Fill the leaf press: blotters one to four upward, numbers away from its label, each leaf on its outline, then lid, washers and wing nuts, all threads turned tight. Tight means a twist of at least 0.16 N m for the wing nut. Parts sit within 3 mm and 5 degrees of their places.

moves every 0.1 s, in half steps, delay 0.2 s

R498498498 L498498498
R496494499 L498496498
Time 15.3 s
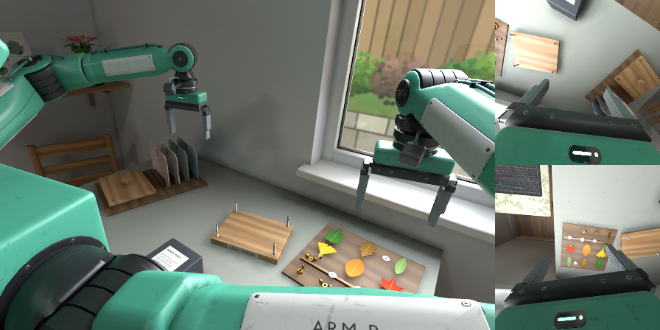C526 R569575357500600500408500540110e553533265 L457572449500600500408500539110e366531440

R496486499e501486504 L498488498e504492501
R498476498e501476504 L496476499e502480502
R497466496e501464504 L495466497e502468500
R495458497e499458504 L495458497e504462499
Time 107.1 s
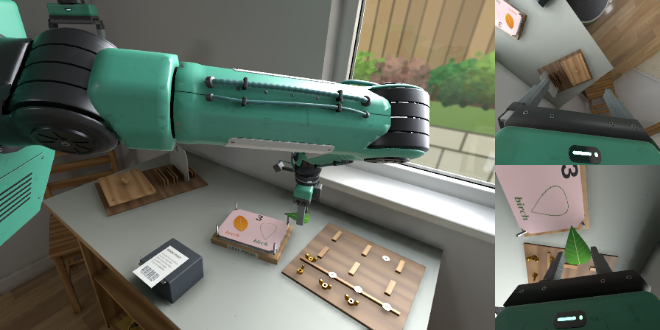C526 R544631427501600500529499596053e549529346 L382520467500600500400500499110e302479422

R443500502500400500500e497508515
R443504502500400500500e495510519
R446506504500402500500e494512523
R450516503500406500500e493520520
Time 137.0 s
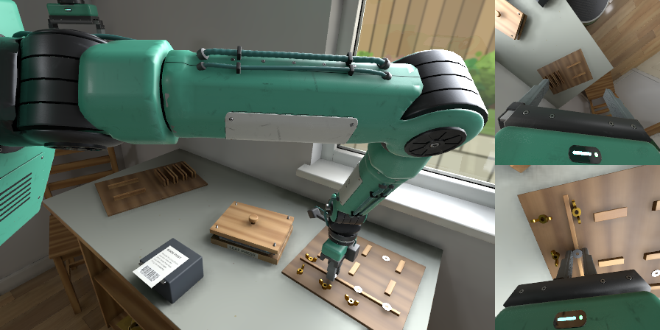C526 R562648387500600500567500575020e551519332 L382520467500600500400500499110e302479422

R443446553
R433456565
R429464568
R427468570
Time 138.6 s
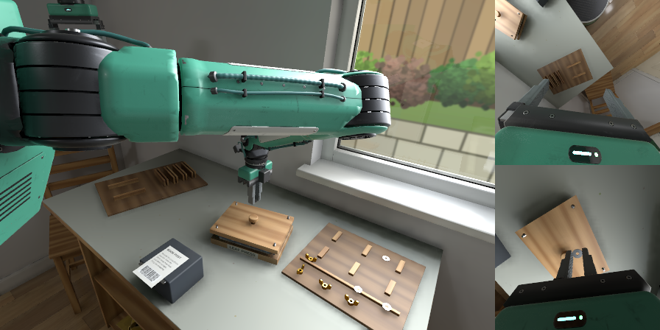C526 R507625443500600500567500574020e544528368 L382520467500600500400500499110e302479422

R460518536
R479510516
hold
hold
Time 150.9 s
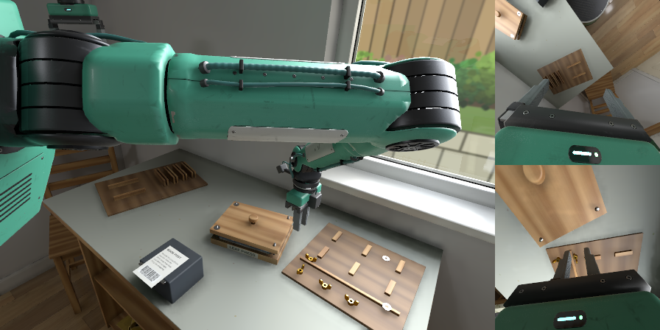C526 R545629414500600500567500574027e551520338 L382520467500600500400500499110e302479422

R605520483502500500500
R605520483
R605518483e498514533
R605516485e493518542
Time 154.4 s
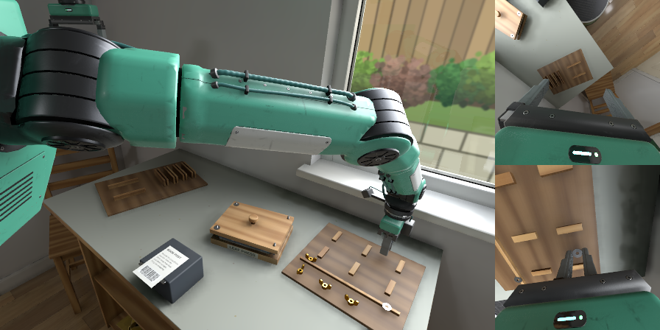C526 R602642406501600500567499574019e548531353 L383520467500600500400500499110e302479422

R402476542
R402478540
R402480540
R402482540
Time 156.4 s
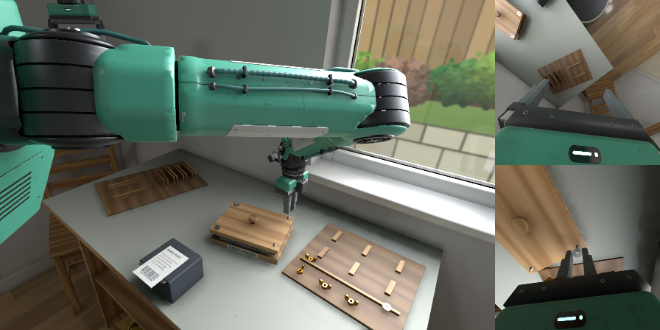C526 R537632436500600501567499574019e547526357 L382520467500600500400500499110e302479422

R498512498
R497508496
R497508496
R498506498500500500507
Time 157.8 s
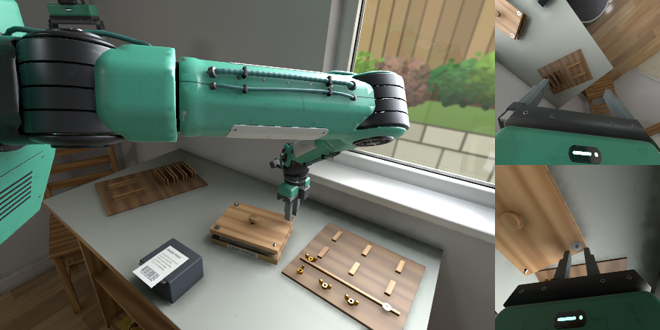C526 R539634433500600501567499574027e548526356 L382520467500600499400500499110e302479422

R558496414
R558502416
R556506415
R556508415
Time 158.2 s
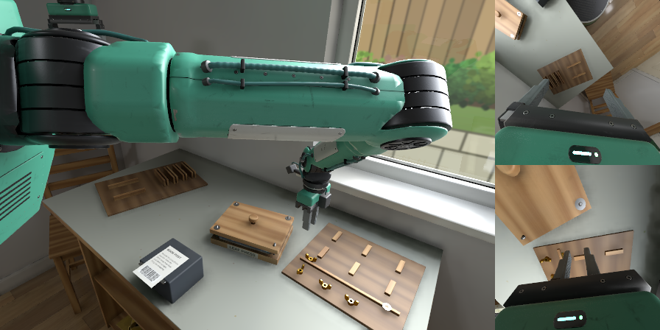C526 R551631416500600501567499574027e551521340 L382520466500600500400500499110e302479422

R556510415500500500503e500490453 Le504502501
R556512417
R556512417
R556512415
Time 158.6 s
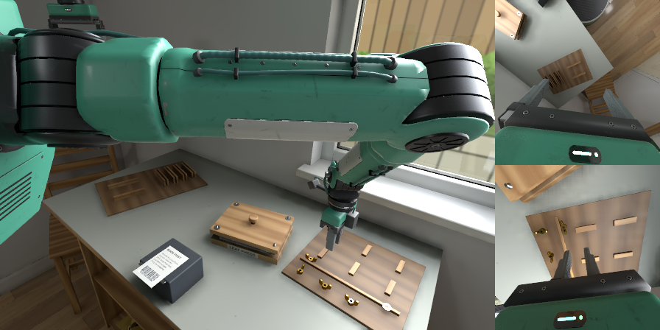C526 R564633397500600500567500575030e551517328 L382520467500600500400500499110e302479422

R556510417
R556510417
R554510419e498500476
R543506435
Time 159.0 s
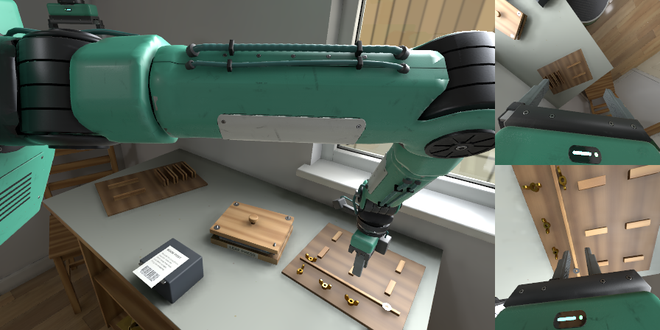C526 R577636379500600500567500575030e550514320 L382520467500600500400500499110e302479422

R530502454
R515498473
hold
hold
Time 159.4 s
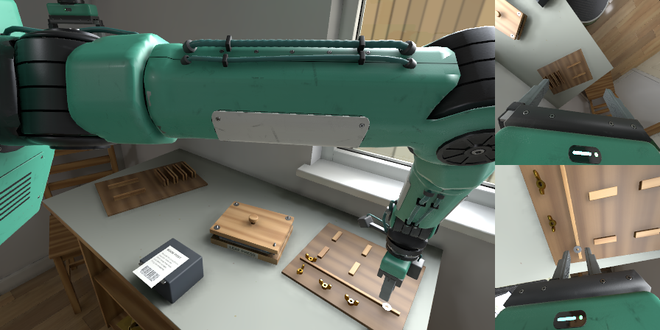C526 R587638364500600500567499575030e549513315 L382520466500600500400500499110e302479422

R498498498
hold
hold
R498516498
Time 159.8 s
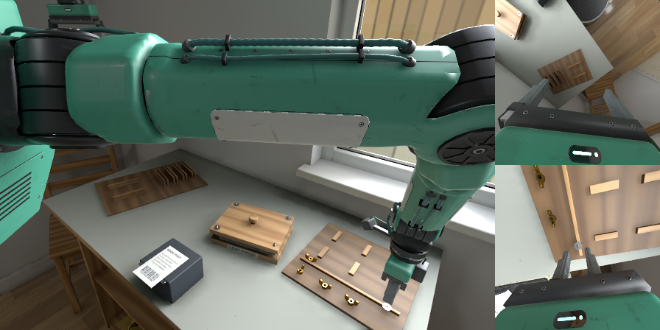C526 R587638363500600500567500575030e549513315 L382520467500600500400500499110e302479422

R500534498
R500536500
R498528500
R498520498e504508534
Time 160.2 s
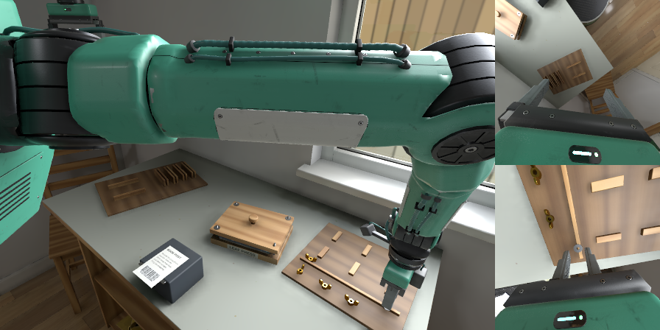C526 R587643363500600500567500575030e550514318 L382520467500600500400500499110e302479422

R497514496e503504530
R497506496
hold
R498498498
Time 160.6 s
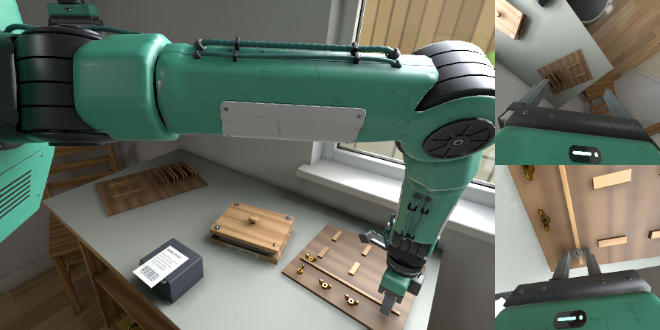C526 R588648363501600500567500575030e551516325 L382520467500600500400500499110e302478422

R498498498500500500488
hold
hold
hold
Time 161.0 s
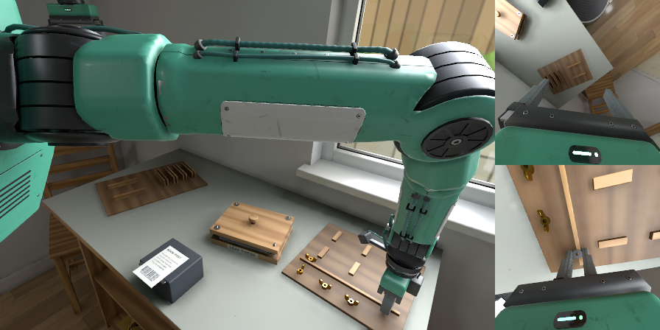C526 R587648364500600500567500575020e551516325 L382520467500600500400500499110e302478422

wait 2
R492472501
R479448508
R453446523
R426456542
R414466552
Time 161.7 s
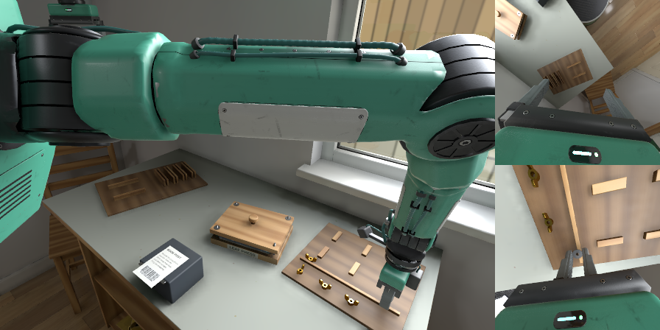C526 R586643365500600500567500575020e550514320 L382520467500600499400500499110e302478422

R410474555
R410480555
R410482555
R410482551
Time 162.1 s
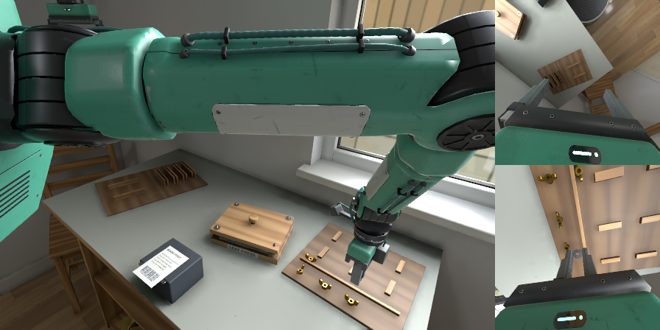C526 R568636375501600500567500575020e549510317 L382520467500600500400500499110e302478422

R410482551
R408484553
R408486555500500500500
R410488553
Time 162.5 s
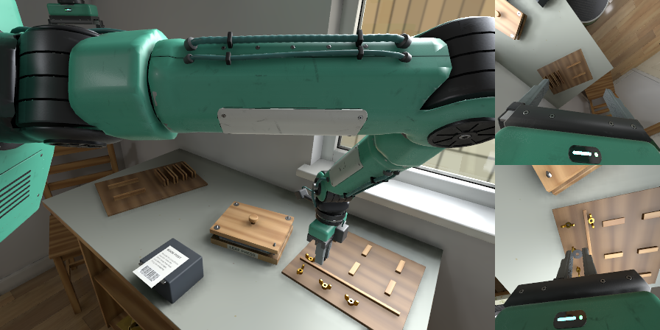C526 R549632388501600500567500575020e550512322 L382520467500600500400500499110e302478422

R414490550
R428492542
R449494530
R472496513
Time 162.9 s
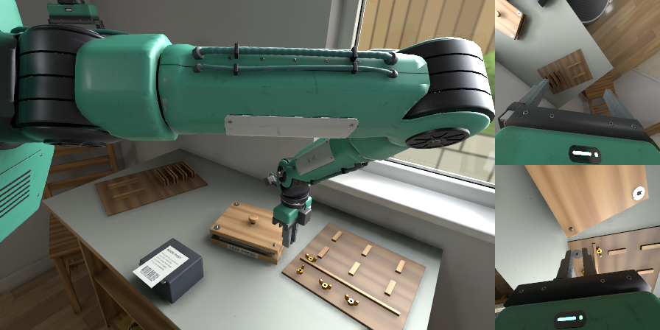C526 R530630400500600500567500574020e551516331 L382520467500600500400500499110e302478422

R490496502
hold
hold
hold
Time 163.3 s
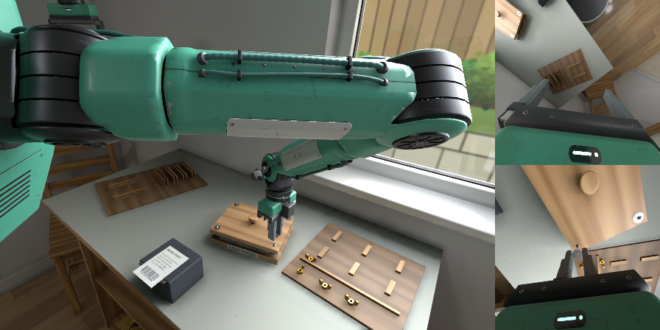C526 R523630405500600500567500574020e551518336 L382520467500600500400500499110e302478422

R498514498
R498530498
R500530498
R500520498
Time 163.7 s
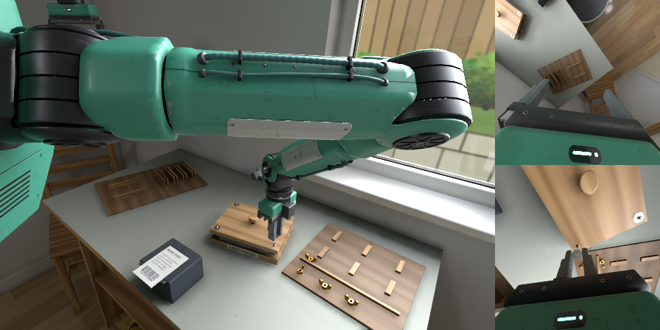C526 R523631405500600500567500574020e551519337 L382520467500600500400500499110e302478422

R497512496
R497508496
R498508498
R498508498498500500507
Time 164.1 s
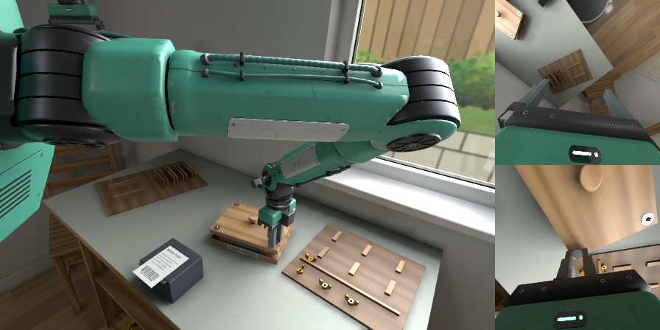C526 R523636405500600500567500575020e551521340 L382520467500600500400500499110e302478422

hold
hold
hold
hold
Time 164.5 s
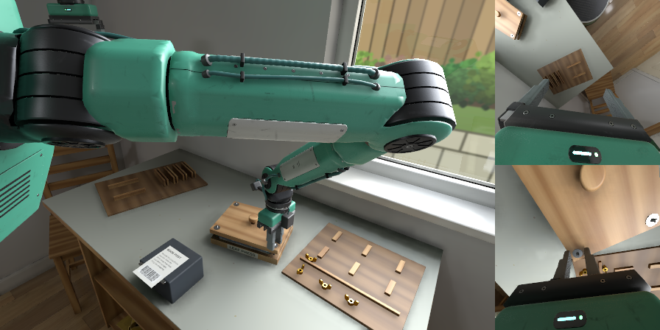C526 R523638405500600499567501575027e550522341 L382520467500600500400500499110e302478422

hold
R501482496502486500500
R505468493502468500500
R517468483500446500500
R529476472500426500503e501486463
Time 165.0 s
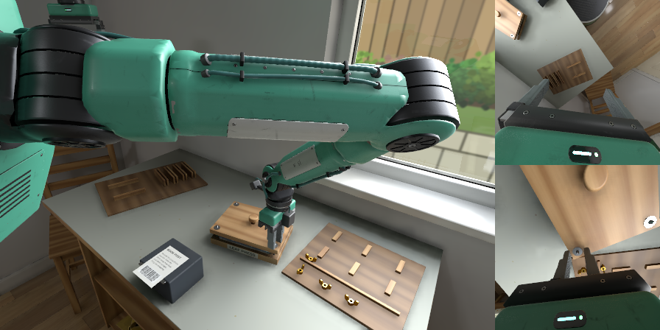C526 R523636404500600500561500579027e551521340 L382520467500600500400500499110e302478422

R541496466502414500500e502488465
R546518463502410500500e500492480
R546528463500412500500e500494490
R541528466500420500500e501496494
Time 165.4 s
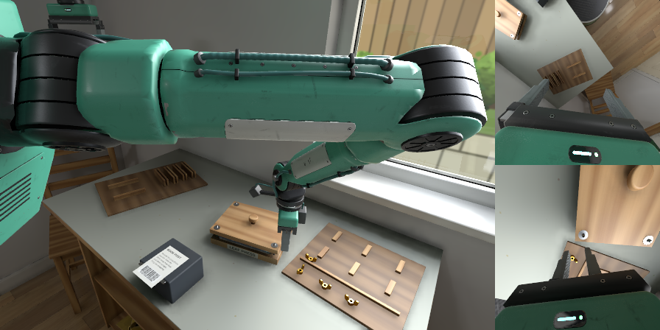C526 R531633398501600501508499600030e551517332 L382520467500600500400500499110e302479422

R532518474500440500500e499498496
R521510480500460498500e500498498
R508504488500478498500e500500502
Re501502504
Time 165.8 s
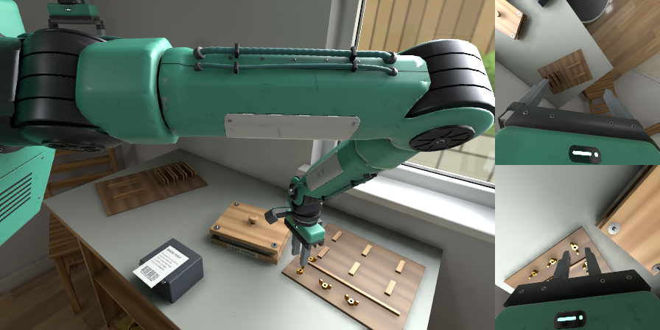C526 R539639392501600500457500590030e551516329 L382520467500600500400500499110e302479422

hold
hold
R501488496502518500500
R506476491502536500500
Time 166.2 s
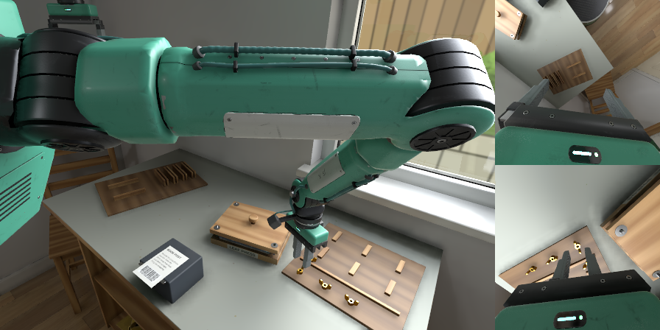C526 R540639391501600500451500587030e551516329 L382520467500600500400500499110e302479422

R515468483500556500500
R524470475500574500500e498486466
R531488468500584500500
R536508465500588500500
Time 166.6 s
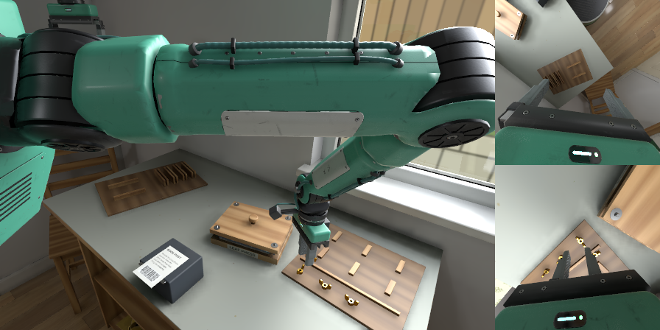C526 R543635389501600500482500598030e551513325 L382520467500600500400500499110e302479422

R536520465500584500500
R533524470500576500500
R524518477500558500500
R515510483500540500500
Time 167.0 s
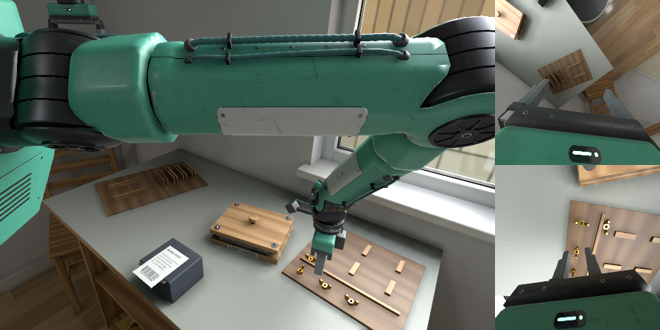C526 R551637382501600500545499589030e550511321 L382520467500600500400500499110e302479422

R506502489500520500500
hold
R498498498
hold
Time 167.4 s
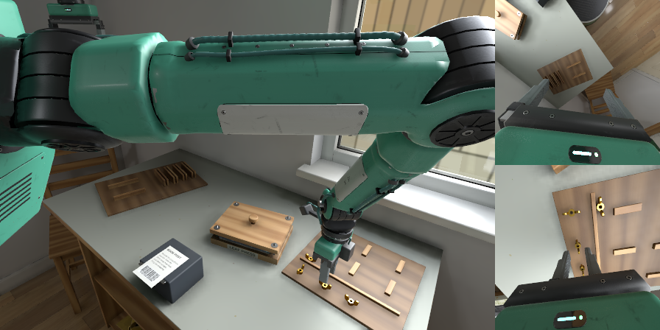C526 R554639379500600500566500575030e550511321 L382520467500600500400500499110e302479422

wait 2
R498516498500502500500
R498534500
R498536500500502500500
R498528498
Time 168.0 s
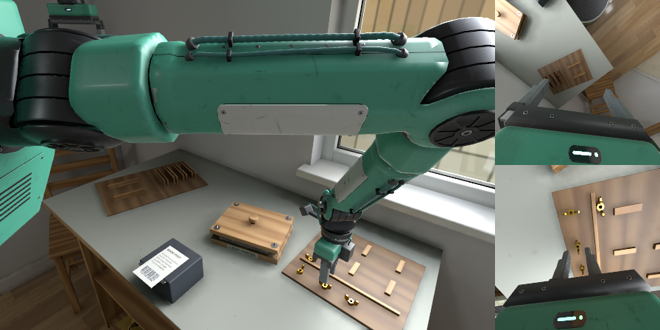C526 R554641379500600500567500575030e550512323 L382520467500600500400500499110e302479422

R497520496
R500514498
R500506498
R498502498
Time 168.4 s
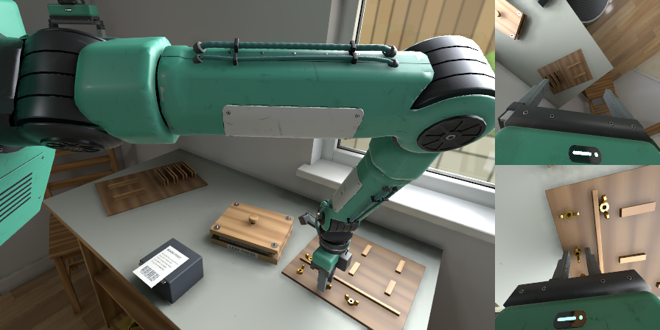C526 R554648379500600500567500574030e551515328 L382520467500600500400500499110e302479422

hold
R498498498500500500471
hold
hold
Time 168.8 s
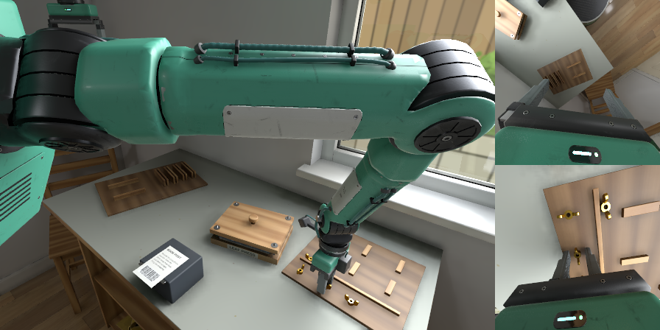C526 R554649379500600500567500574030e551516329 L382520467500600500400500499110e302479422

hold
hold
hold
R496470501502498498500
R489444508502492498500
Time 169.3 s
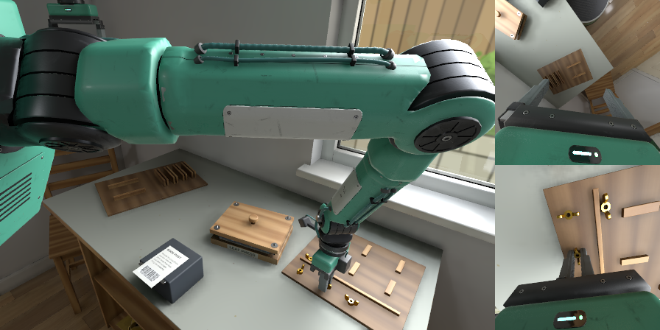C526 R554649379500600500567500574013e551516329 L382520467500600500400500499110e302479422

R467438532500474500500e500492476
R448444558500458502500
R440452574500450500500
R437462577500448500500
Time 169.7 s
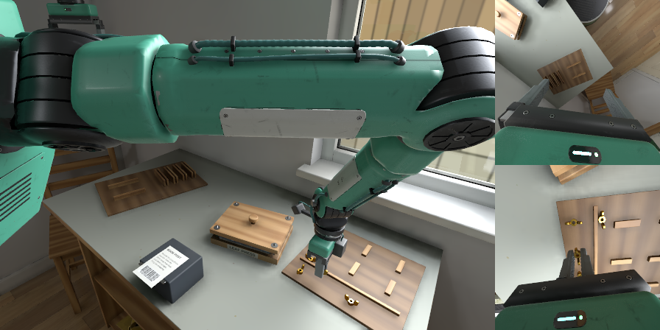C526 R549639385501600501556499583013e550513324 L382520466500600500400500499110e302479422

R435466577500450500500
R435468577500450500500
R435470577500448500500
R435474577500450500500
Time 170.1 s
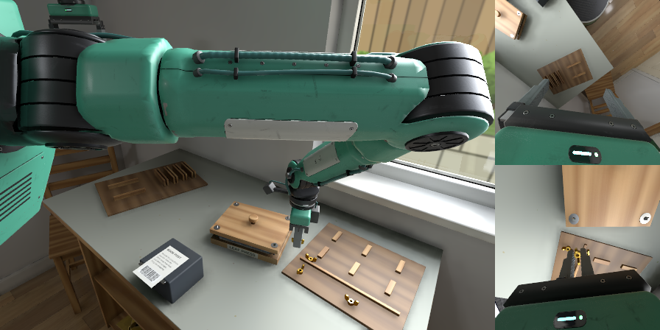C526 R536631402501600500521500598013e551516330 L382520467500600499400500499110e302479422

R433476579500450500500
R434478581500450500500
R434482581502450500500
R431486580502450500500e479526587
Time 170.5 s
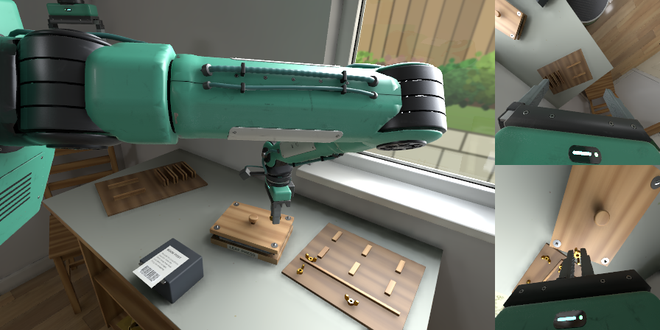C526 R522626420501600500482500598013e550522343 L382520467500600500400500499110e302479422

R431490580500450500500e474520592
R432494582500450500500
R433504579502450500500
R436512575502452500500
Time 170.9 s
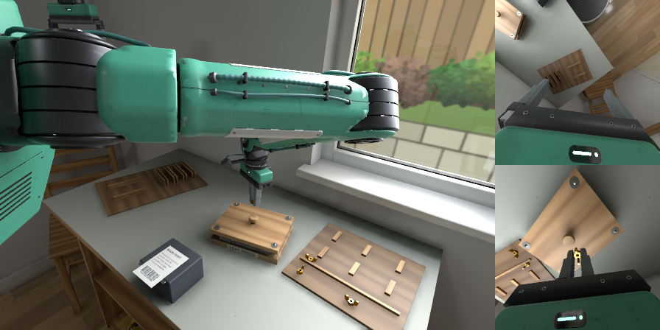C526 R507624439500600500446500584013e546528361 L382520467500600500400500499110e302479422

R450518560502460500500
R465518541502472500500
R481512520500484500500
R492502503
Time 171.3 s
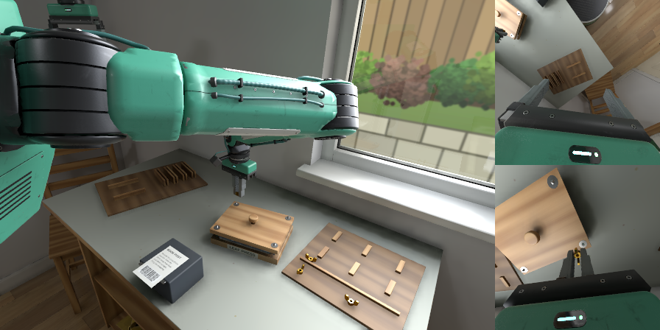C526 R495627454500600501422500562013e538533379 L382520467500600500400500499110e302479422

hold
hold
hold
hold
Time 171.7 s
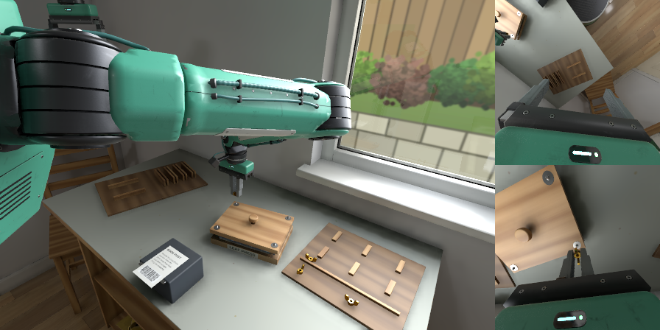C526 R494628456500600501419500558013e536535382 L382520466500600500400500499110e302478422

R500516498
R499532496
R499532496
R498522498
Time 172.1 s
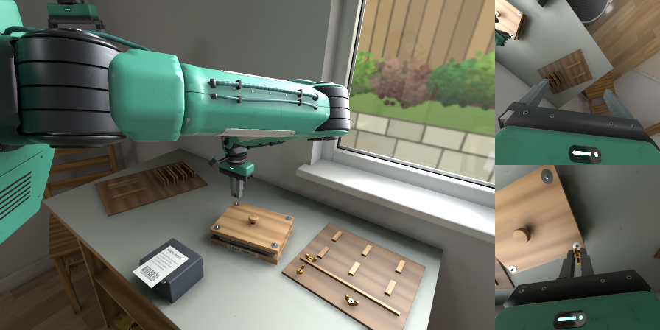C526 R494631456500600500419500559013e536535382 L382520467500600500400500499110e302478422

R498516498
R498510498502508500500
R500508498502548500500e495504507
R500504498500588500500e495504507
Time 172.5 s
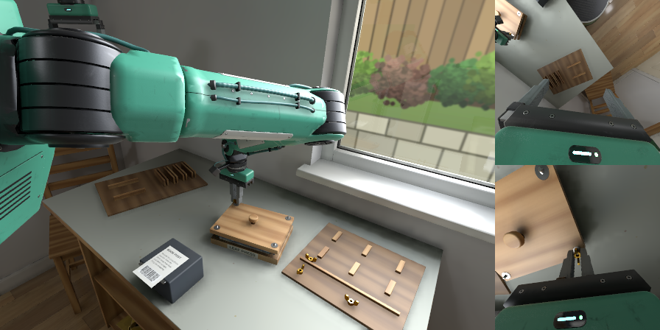C526 R494636456500600501419500559013e535538383 L382520466500600500400500499110e302478422

R500502498500608500500
R500502498500612500500
R500502498500612500500
R500502498500612500500
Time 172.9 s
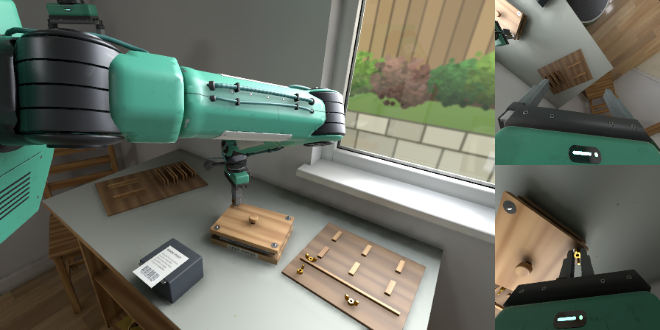C526 R494636456501600501472500596013e535538383 L382520467500600500400500499110e302479422

R500502498500612500500e496508503
R500502498500612500500
R500502498500612500500
R500504498500612500500
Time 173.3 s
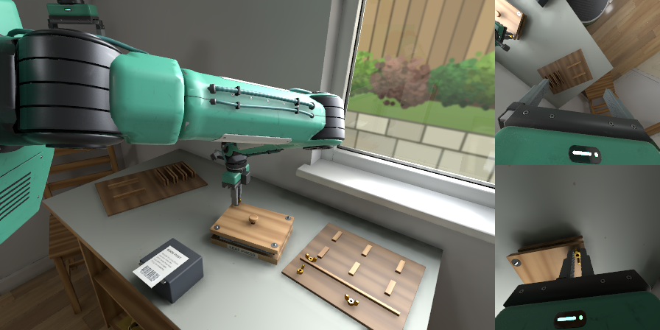C526 R494636456501600500553499585013e535540383 L382520466500600500400500499110e302479422

R500504498500614500500e496506503
R500504498500606500500
R500502498500564500500
R500502498500524500500
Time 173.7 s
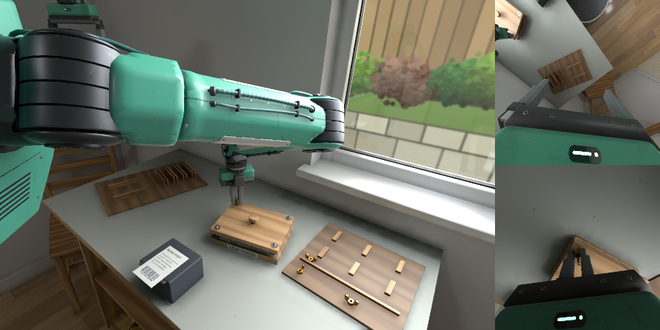C526 R494636456500600500598500517013e535541382 L382520466500600500400500499110e302479422

hold
hold
R500502498500500500526
hold
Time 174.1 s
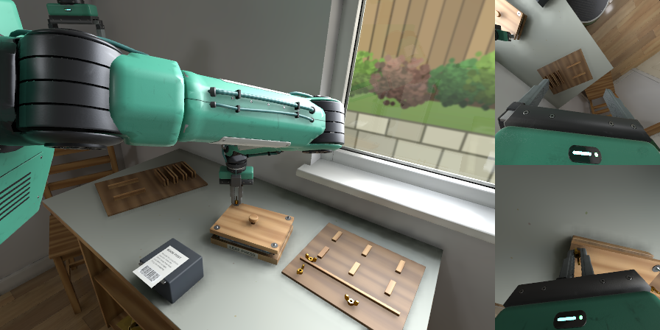C526 R494636456500600500600500498013e535542382 L382520467500600500400500499110e302479422

hold
hold
R495494495
R488484480
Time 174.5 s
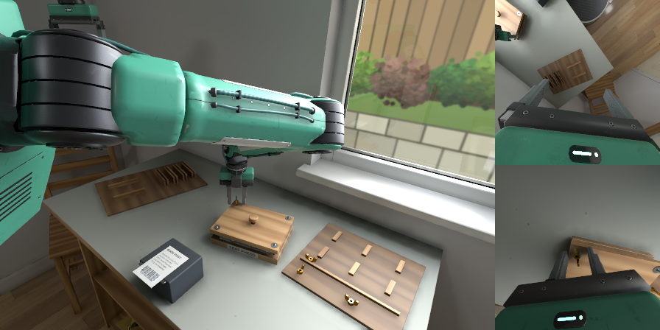C526 R494637456500600500600500498039e534542382 L382520467500600499400500499110e302479422

R479476465
R472482467
R465492478
R464498494
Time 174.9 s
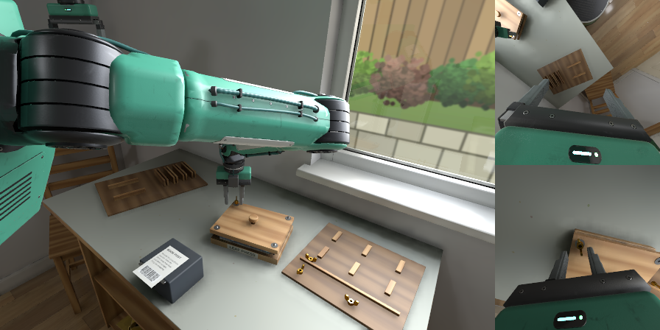C526 R491634451500600500600500498039e536540380 L382520467500600500400500499110e302479422

R463500509
R466498527
R478498537
R493498542
